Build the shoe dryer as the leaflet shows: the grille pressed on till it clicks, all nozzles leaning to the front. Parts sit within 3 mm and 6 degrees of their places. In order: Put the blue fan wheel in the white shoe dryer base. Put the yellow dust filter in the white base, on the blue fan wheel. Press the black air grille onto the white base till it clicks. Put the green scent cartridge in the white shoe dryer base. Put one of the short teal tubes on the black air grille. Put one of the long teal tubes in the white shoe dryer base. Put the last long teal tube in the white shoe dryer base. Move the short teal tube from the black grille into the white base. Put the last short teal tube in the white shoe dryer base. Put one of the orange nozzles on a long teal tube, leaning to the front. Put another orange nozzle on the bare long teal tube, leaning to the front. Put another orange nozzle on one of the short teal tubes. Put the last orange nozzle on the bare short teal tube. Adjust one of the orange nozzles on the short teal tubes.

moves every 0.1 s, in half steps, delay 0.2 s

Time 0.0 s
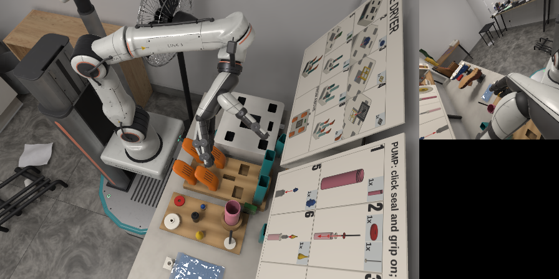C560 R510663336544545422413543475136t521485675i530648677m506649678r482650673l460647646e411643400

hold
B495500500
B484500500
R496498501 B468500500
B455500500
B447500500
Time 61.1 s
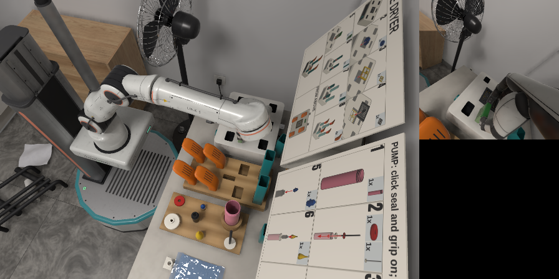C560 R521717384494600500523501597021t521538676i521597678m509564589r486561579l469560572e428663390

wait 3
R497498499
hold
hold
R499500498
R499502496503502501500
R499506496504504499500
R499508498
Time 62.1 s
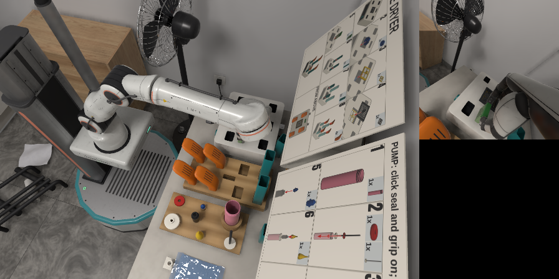C560 R521717384494600501523501597021t521538676i521597678m509564589r486561579l469560572e428662390

R497508499
R498504501
R497498499
hold
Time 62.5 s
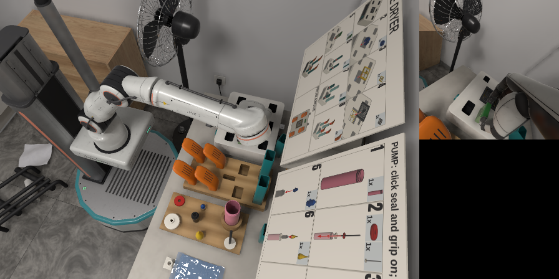C560 R521719383494600503525499597021t521538676i521597678m509564589r486561579l469560572e428663389

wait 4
R498498501t502521495i503477494
Rt501510498i502489498
Rt500500499i500501500
Rt500499500
Rt500499500i500501500
Rt500498500i500501500
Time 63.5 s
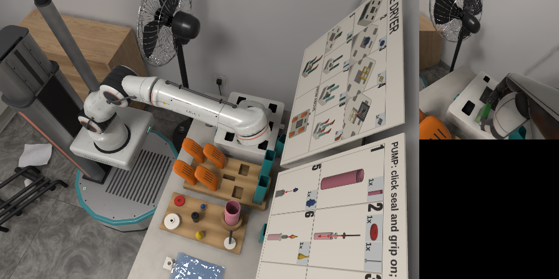C560 R521719383494600502525499597022t521537676i521598678m509564589r486561579l469560572e428662389

Rt500497500i500503500
Rt500491500i500509500m500498507r500499502l500499502
Ri500506500m500499508r500497509l501497507
Rm499500508r500498506l501498505
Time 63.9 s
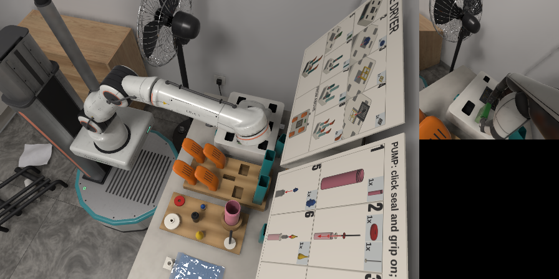C560 R521719383494600502525499597027t521534676i521600678m509564589r486561579l469560572e428662389

Rm499500508l501498508
R497498499498500494500t501499501m500499507r500497505
R494498502496502486500m500500503r500497505l501499505
R491496504493502476500m500500503r500498504l500500502
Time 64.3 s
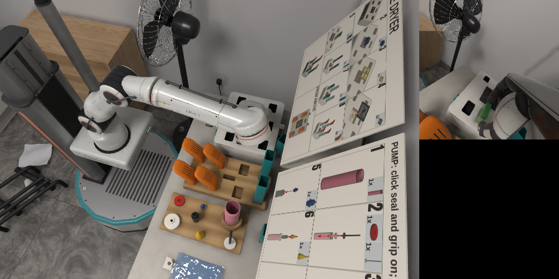C560 R521719383494600502525499597037t521527676i521607678m509563599r486559586l470557579e428662389

R489496505491504468500r500501502l500500501
R488498503489504464500r500501502l500500501
R488500503487504463500
R489500502487504463500m500500501r500501502
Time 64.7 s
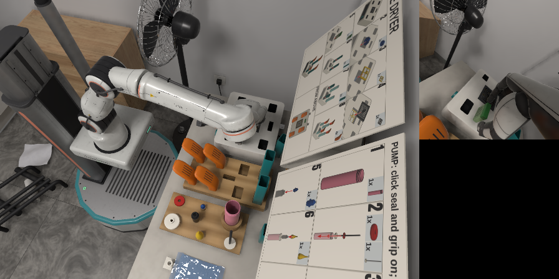C560 R521719384509600498526499596037t521526677i521607678m509562604r486556592l469556584e417655393

R488500503487504463500
R488500503490504466500
R491500504491504472500
R494500502493502478500
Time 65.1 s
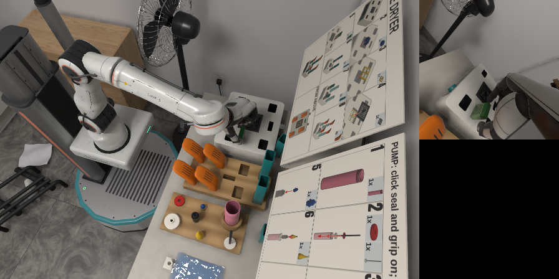C560 R520720384536593489529500596037t521526677i521607678m509562605r486557594l469556585e400647401

R496500501496500486500
R496500501498500494500
hold
hold
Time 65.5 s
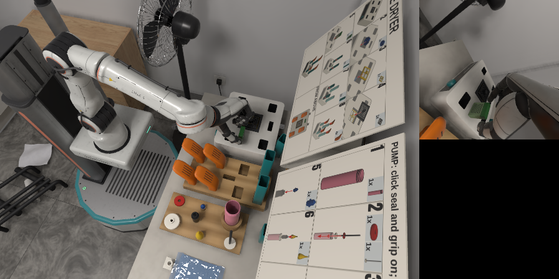C560 R520720384551585484531500595037t521526677i521607678m509562605r486557594l469556585e391644405

Rt500502500i500499500
Rt500506500i500495500
Rt500506500
Rt500506500i500495500
Rt500505500i500495500
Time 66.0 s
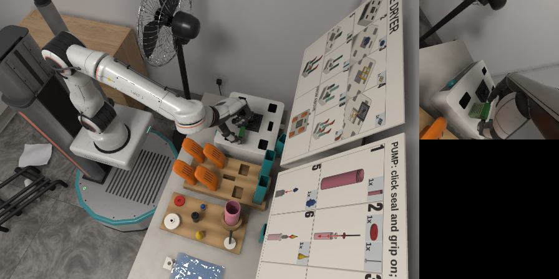C560 R519720384551584483531500595034t522528677i521605678m509562605r486557594l469556585e390644406

Rt500505500i500495500
Rt500505500i500494500
Rt500506500i500494500
Rt500506498i500494498m500500499r500500499l501500499
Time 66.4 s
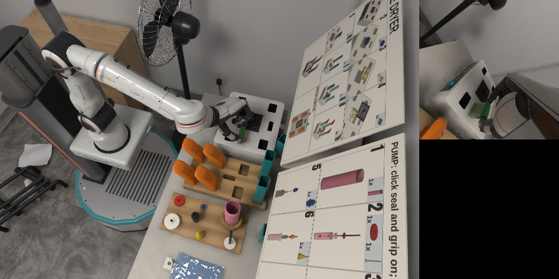C560 R519720384551584484531500595024t522535677i522599678m509562605r486557594l469556585e390644405

Rt501515496i502485496m500500496r500500496l501500497
Rt502524493i503476493m500499495l501501496
R504490502t502525493i503476493m500500495r500500496l501501496
R512478507t502525493i503475493m500500495r499500496l501501496
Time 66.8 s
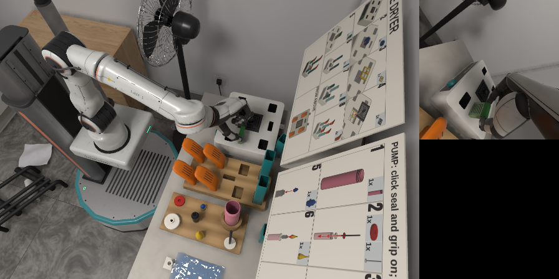C560 R519720384551584484531500595021t521537677i522597678m509562604r486557593l470556583e390644405

R534470516m500500496r499500496
R562468529m500500496r500501496l500500497
R583474539m500500496r500501496l500501497
R587484541501500497500m500500496r500501496l500501497
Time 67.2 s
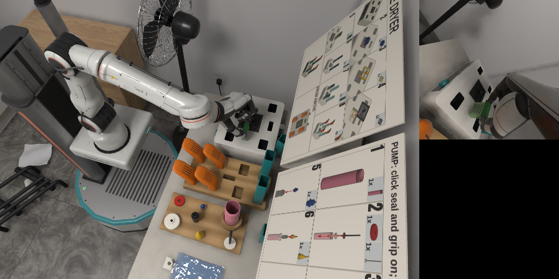C560 R523717386551584483531500595020t522538676i521597678m509562597r486557587l470557578e392645405

R580496538m500500496r500501496l500501497
R567506532
R547514524499498496500m500501497r499502498l500501498
R529518515
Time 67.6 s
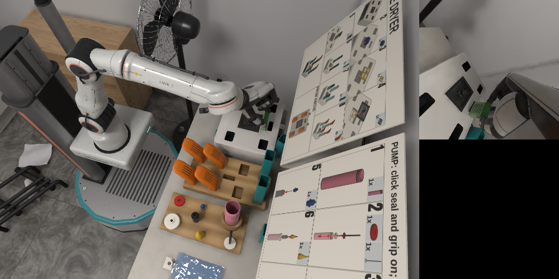C560 R543714395550585483531500595020t522538676i521597678m509562592r486558582l469558574e405648403

R512516507
R501512502m500501499r500502499
R499506498
hold
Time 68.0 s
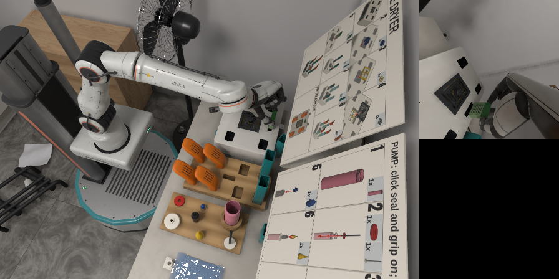C560 R549717398552584484530500595021t522538676i521597678m509563589r486560580l469559573e412651402

R497498499
hold
hold
R497500499
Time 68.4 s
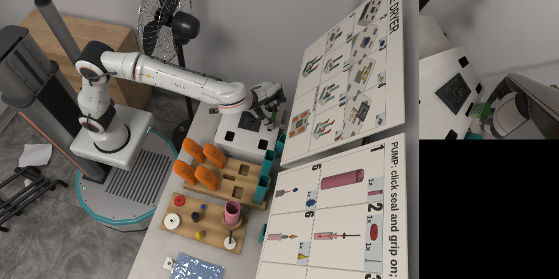C560 R549718398552584484530500595021t522538676i521597678m509564589r486561580l469559572e412650402

R497504499
R498508501499500503500
R498508501
R497508499
R497508499
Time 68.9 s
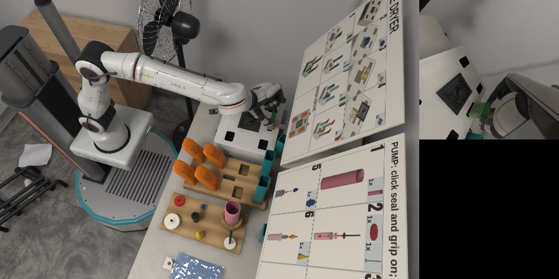C560 R549719398551584484530500595021t522538676i521597678m509564589r486561580l469559572e412651402

R497508499
R497510499
R497510499
R497510499
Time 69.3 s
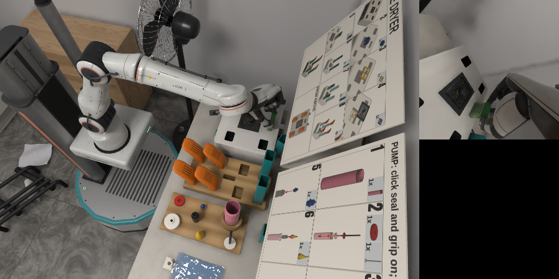C560 R549722398551584483530501595021t522538676i521597678m509564589r486561580l469559572e412651402

R497510499
R497508499
R499508498t501524493
R500508500
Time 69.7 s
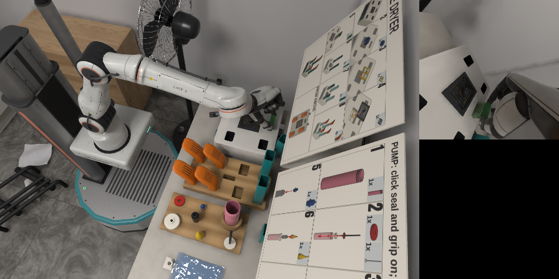C560 R549724398551584483530501595021t522538676i521597678m509564589r486561580l469559572e412651402

R498510501
R497510499
R497510499
R497508499
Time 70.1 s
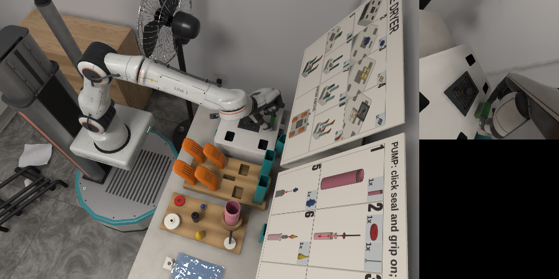C560 R549726398551584483530501595021t521538676i521597678m509564589r486561580l469559572e413651402

R497508499
R499508498
R499508498
hold
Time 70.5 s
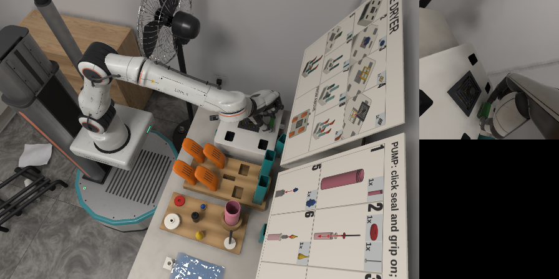C560 R549729398551584483530501595021t521538676i521597678m509564589r486561580l469559572e413651402

hold
R494486502t501520495i503480495
R488470503t500507499i501492499
R487456499502504499500t500499500i500501500
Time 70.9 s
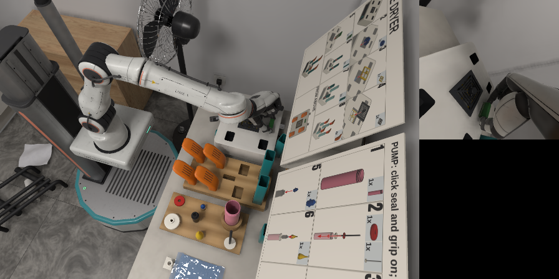C560 R549730398551584483530501595021t521538676i521597678m509564589r486561580l469559572e414651402

R490452492501510497500
R500452478498520497500t500498500i500501500
R513462465498528497500t500498500i500501500
R522478454498530497500t500494500i500504500m500499502r500499501l500499501
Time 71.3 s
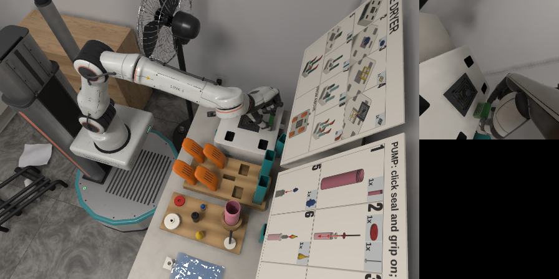C560 R548724398551584483532500595023t521536677i521599678m509564589r486561580l469559572e410650403

R525488450497530495500t500492500i500507500m500499508r500497504l501497504
R524498453497528495500i500505500m500499508r500498504l501497508
R520506461497522495500m500500509r500498509l501498505
R516512470497516495500m500500508
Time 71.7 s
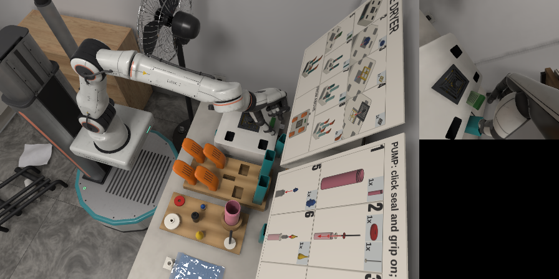C560 R552717388548582470553500585031t521530677i521603678m509563592r486560581l469558574e409649403

R510512479498510497500m500499507r500500505l501500502
R504508488r500500503
R501506494r500500503l500500502
Rm499500501l500500503
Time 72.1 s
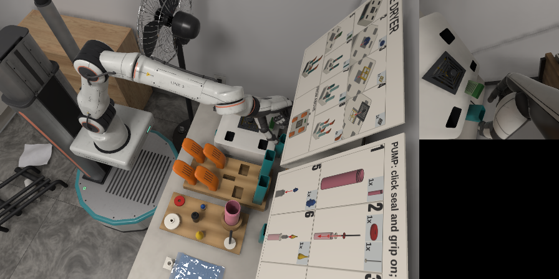C560 R556719381546581464563500578035t521527677i521606678m509562602r486557590l469556579e411650402

Rr500500502
Rl501500502
hold
Rt500499500i500501500
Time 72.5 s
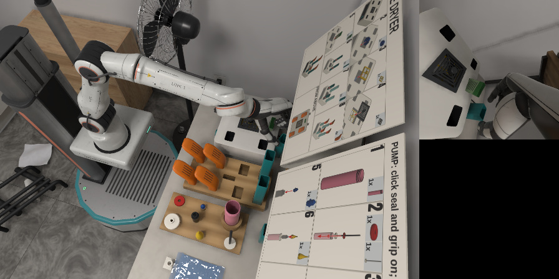C560 R556721380546581463563500577035t521527677i521606678m508561605r486558594l470555584e411650402

R493494507503496498500l500500501
R486488514508492497500
R479482516513486498500
R477478515521480498500
R477480515527474497500
R478482517528472496500
